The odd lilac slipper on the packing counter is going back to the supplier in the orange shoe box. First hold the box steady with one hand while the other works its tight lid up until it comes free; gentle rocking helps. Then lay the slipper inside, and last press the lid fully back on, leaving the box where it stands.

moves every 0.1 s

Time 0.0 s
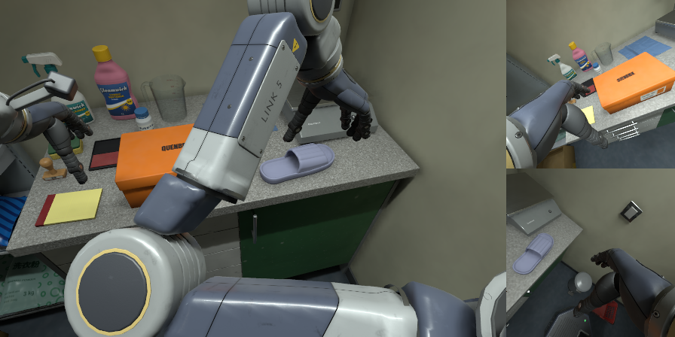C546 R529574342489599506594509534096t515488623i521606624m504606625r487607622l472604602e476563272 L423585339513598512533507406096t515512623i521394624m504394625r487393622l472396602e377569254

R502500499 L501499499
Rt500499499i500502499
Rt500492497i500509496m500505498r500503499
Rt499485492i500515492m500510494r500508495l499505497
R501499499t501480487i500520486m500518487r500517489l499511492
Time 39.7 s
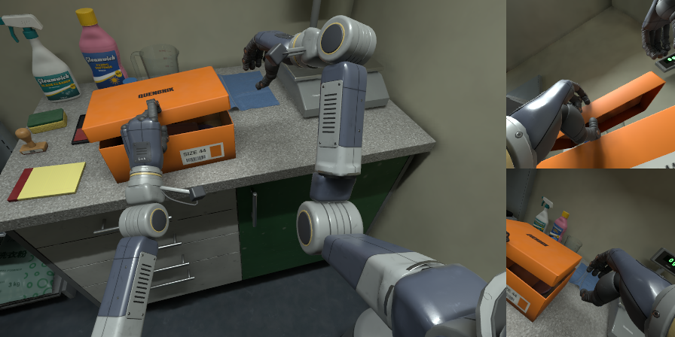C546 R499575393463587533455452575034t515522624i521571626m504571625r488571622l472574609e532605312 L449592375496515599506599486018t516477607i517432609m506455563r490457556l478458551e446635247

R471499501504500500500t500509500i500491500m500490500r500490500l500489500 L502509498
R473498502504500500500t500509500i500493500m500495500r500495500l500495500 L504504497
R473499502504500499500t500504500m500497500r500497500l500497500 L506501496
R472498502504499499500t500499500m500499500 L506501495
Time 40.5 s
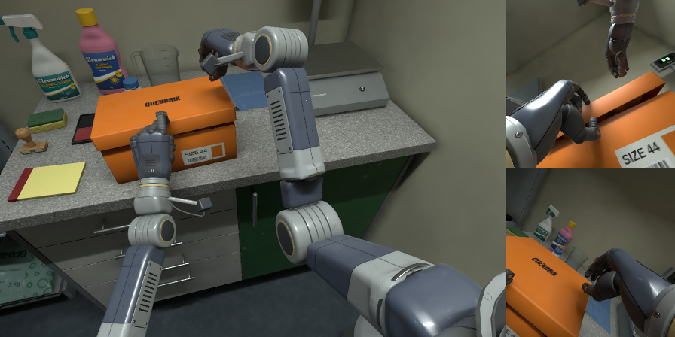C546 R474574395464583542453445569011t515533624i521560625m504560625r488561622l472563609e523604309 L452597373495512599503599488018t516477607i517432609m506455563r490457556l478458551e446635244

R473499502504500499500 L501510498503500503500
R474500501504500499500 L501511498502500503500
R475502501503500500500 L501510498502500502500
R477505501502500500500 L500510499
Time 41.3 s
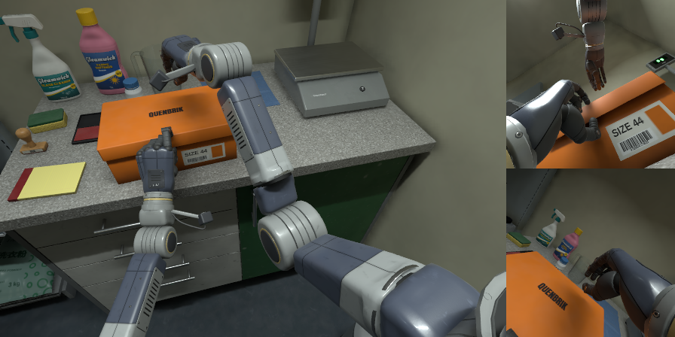C546 R453579398465581547452441565012t515533625i521561626m504561625r488561622l472563609e516603307 L452606373495507600498600493018t517477607i517432609m506455563r490457556l478458551e445635243

R483512499
R485513499
R485513499
R487509499
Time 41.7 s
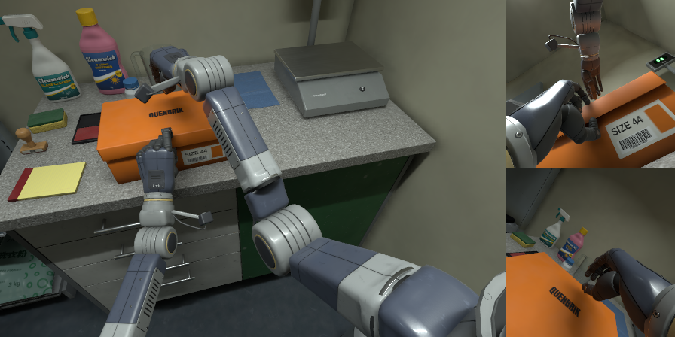C546 R446584398465581547452441565012t515533625i521561626m504561625r488561622l472563609e514603305 L452606373495507600498600493018t516477607i517432609m506455563r490457556l478458551e444635243

R491506499
R496503499
R499500499 L501499499
hold
hold
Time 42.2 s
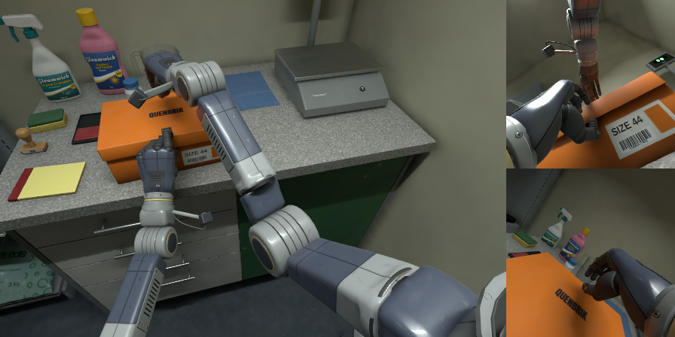C546 R443586398465581547452441565012t515533625i521561626m504561625r488561622l472563609e513603305 L452606373495507600498600493018t516477607i517432609m506455563r490457556l478458551e445635243

R501505499
R501512499 L500500499
R501520499 L500501499
R501524499 L501501499
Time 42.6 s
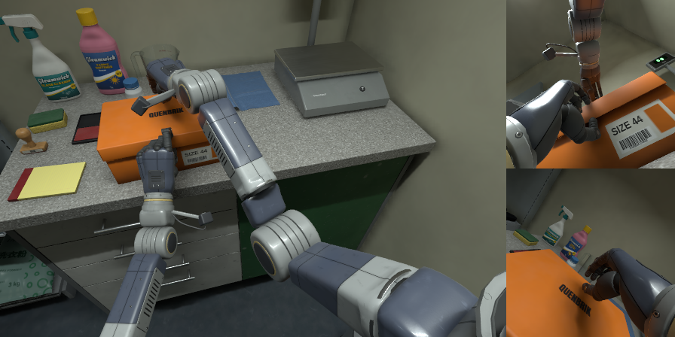C546 R443592398465581547452441565012t515533625i521561626m504561625r488561622l472563609e514605303 L452606373495507600498600493018t516477607i517432609m506455563r490457556l478458551e445635244

R500521499 L501501499
R500514500
R500511500
R499514501
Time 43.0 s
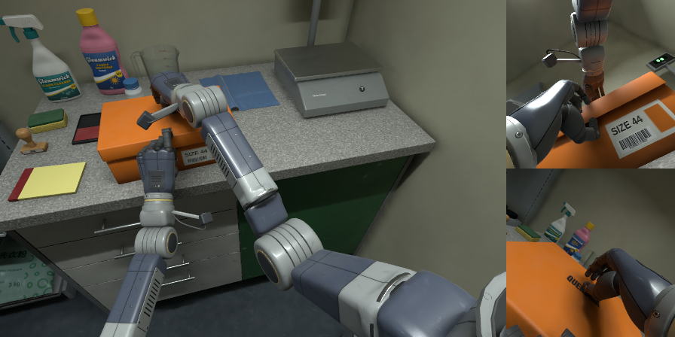C546 R443598398465580548453440565008t516537623i521561626m504561625r488561622l472563609e515608302 L452606373495507600498600493018t516477607i517432609m506455563r490457556l478458551e444635244

R499515501t499495501
R499514501t499492502
R499512501t499488503
R499510501t499485504
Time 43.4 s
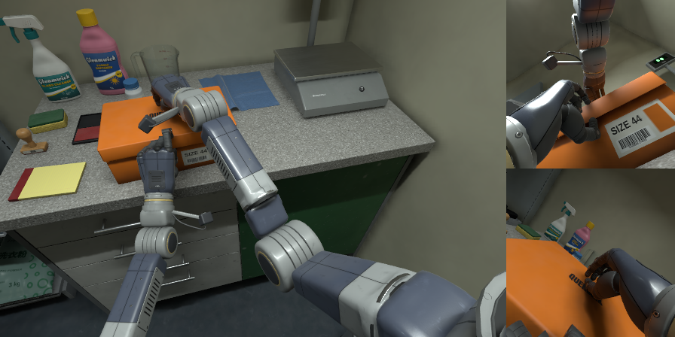C546 R442600399464580548453440565002t516544621i521561626m504561625r488561622l472563609e515609302 L452607373495507600498600493018t516477607i517432609m506455563r490457556l478458551e444635244

R500503500t498482505
R500494499t498480505
R501481498t498479505
R503470497t499477503i500504500m500504500r500505500l500504500
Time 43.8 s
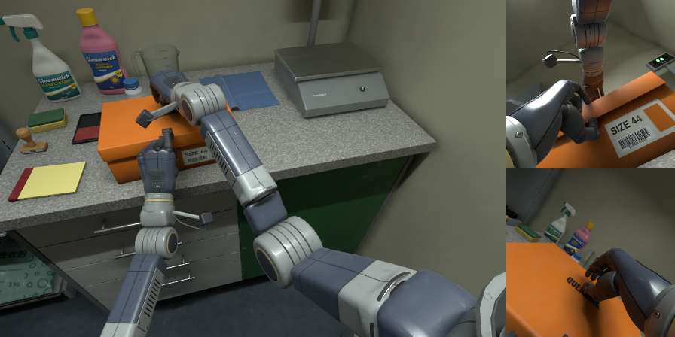C546 R443596398465581547452441565017t514529625i521561626m504561625r488561622l472563609e515607303 L452606373495507600498600493018t516477607i517432609m506455563r490457556l478458551e445635244

R507466495t500481500i500512500m500512500r500512500l500510500 L500500499
R513470492t501487498i500517500m500518500r500517500l500516500
R524479487t501492498i500519500r500513500l499518500
R534487484t500497499m500512500r500512500l501513500
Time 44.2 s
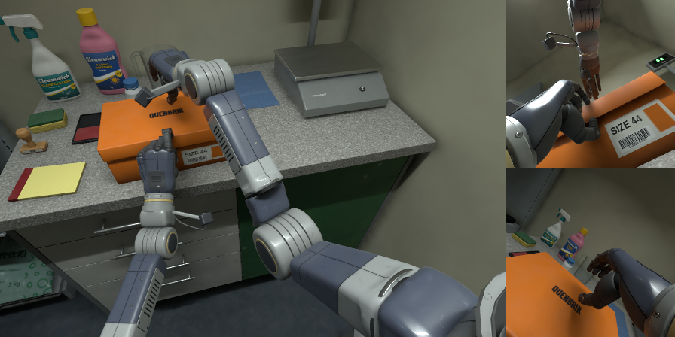C546 R448584395465581547452441565053t515510624i521578626m504577625r488577622l472580610e515605304 L452606373495507600498600493018t516477607i517432609m506455563r490457556l478458551e445635244

R540493482t500499500r500508500l501507499
R542494480
R542495480 Lt500484492i504518491
R542495481
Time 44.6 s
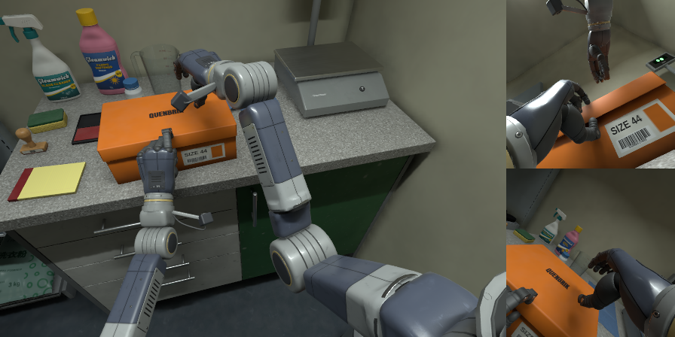C546 R466581387465581548453441565060t515509624i521584626m504584625r488585622l473587609e523613302 L452606373495507600498600493018t517477607i518432609m506455563r490457556l478458551e444635244

R542495481
R543495480
R543495480
R543494481
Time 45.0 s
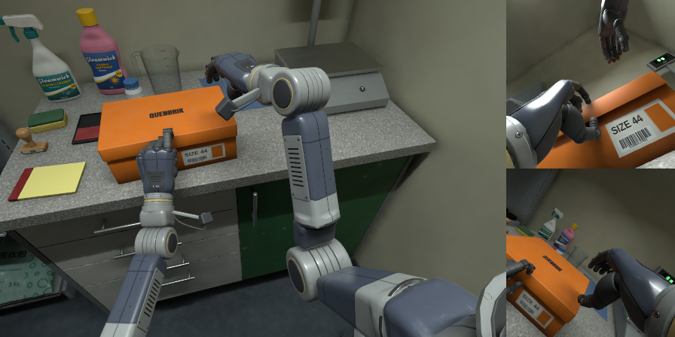C546 R485579379465581548453441565060t515509624i521584626m504584625r488585622l473587609e530618299 L452607373495507600499600493018t517477607i519432609m506455563r490457556l478458551e445635244

R543495480e511505498 L502498499
R541495481 L502496499
R533496485 L501495499
R524497489 L500494499
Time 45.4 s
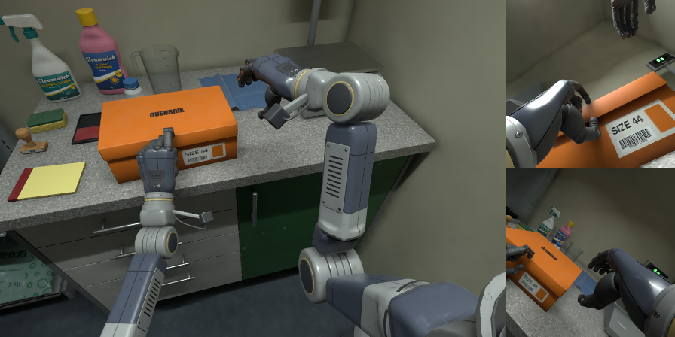C546 R502576371465581548453441565060t515509624i521584626m504584625r488585622l473587609e534620299 L452606373495508600499600492018t517477607i519432609m506455563r490457556l478458551e444635244

R513498493
hold
hold
hold
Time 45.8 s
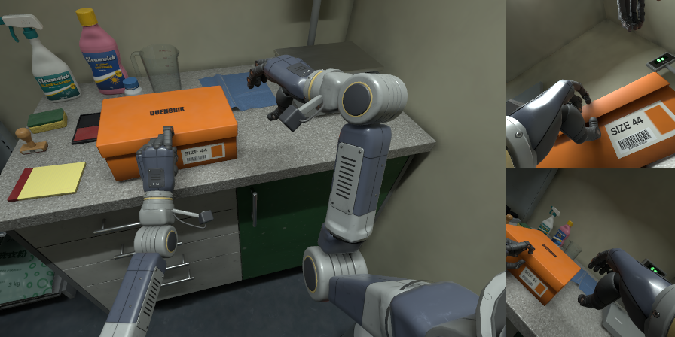C546 R505576370465581547452441565060t515509624i521584626m504584625r488585622l473587609e536620299 L452605373495507600499600492018t517477607i520432609m506455563r490457556l478458551e445635244

L500501499
L500504499t500488496i501514494
Lt500496498i500505498
Lt499501500i500499500
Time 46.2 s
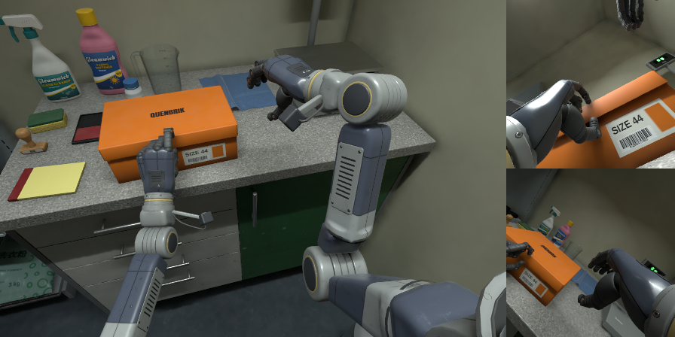C546 R505576370465581547452441565060t515509624i521584626m504584625r488585622l473587609e536620299 L452606373495507600499600493018t518477607i519432609m506455563r490457556l478458551e444635244

Lt499502500i500498500
Lt499504500i500497500
L500500499t499505500i500496500
Lt499507501i498491499m500501505r500502504l501502504
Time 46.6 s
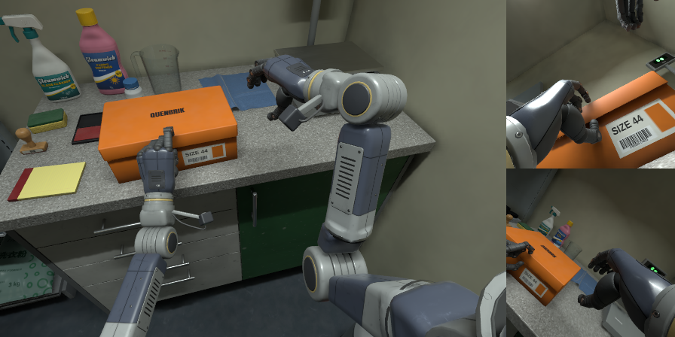C546 R505576370465581547452441565060t515509624i521584626m504584625r488585622l473587609e536620299 L452606373495507600498600493025t517482608i519427609m506455563r490457556l478458551e444635244

Lt499503500m500500506r500501504l500501503
Li497496498m500500506r500502507l501502506
Lm500500506l500501503
L500499498t500500499m500501505r500501505l500500503
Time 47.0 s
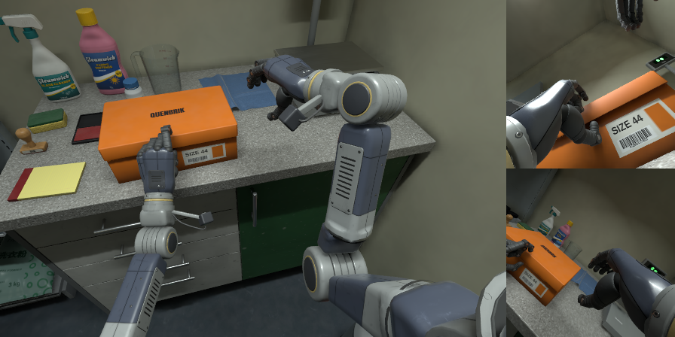C546 R505576370465581547452441565060t515509624i521584626m504584625r488585622l473587609e536620299 L452606373495507600498600493030t516484607i516422607m506456572r490460563l478460557e444635244

L501499494r500500502l500500502
L501499489m500500502r500500502
L501499483
L499497478l501500501
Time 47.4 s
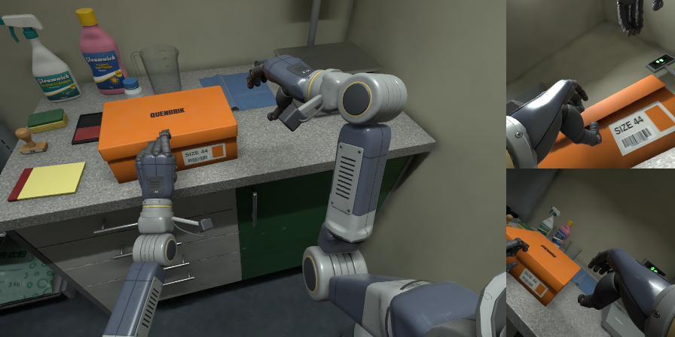C546 R505576370465581547452441565060t515509624i521584626m504584625r488585622l473587609e536620299 L452606367495507600498600492030t516484607i516422607m506456574r490460566l478461558e445636240

L493492473
L486486470
L481483469
L479482470
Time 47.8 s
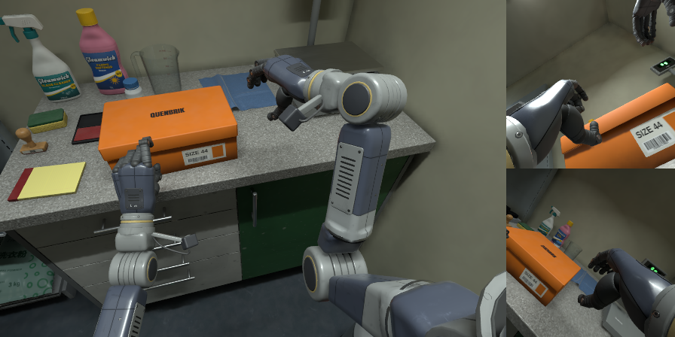C546 R505576370465581547452441565060t515509624i521584626m504584625r488585622l473587609e536620299 L446600355495507600498600492030t516484607i516422607m506456574r490460566l479460559e445637228

L483485475
L488489482
L494494491
hold
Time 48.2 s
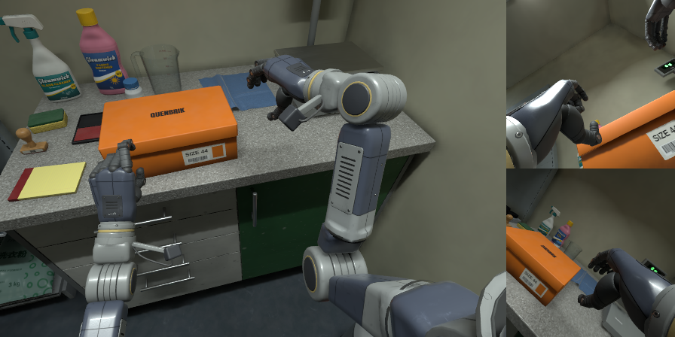C546 R505576370465581547452441565060t515509624i521584626m504584625r488585622l473587609e536620299 L441596349495507600498600492030t516484607i516422607m506456574r490460566l479460559e447637221

hold
hold
hold
hold
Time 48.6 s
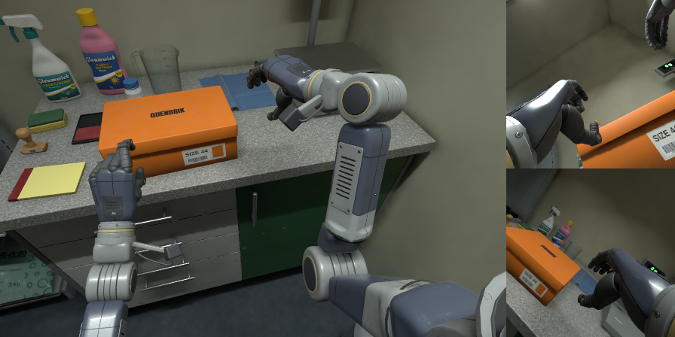C546 R505576370465581547452441565060t515509624i521584626m504584625r488585622l473587609e536620299 L441596349495507600498600493030t516484607i516422607m506456574r490460566l479460559e447637221

hold
hold
hold
hold
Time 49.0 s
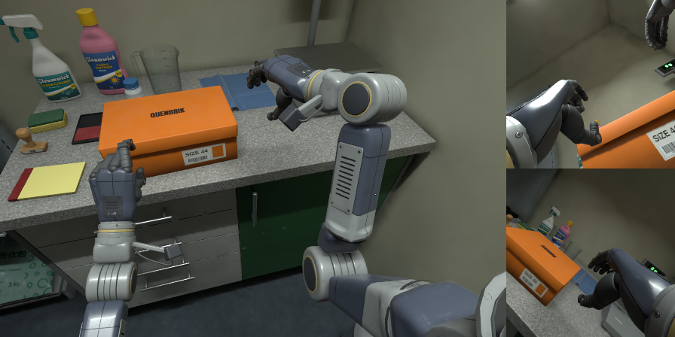C546 R505576370465581547452441565060t515509624i521584626m504584625r488585622l473587609e536620299 L441596349495507600498600493030t516484607i516422607m506456574r490460566l479460559e447637221

done
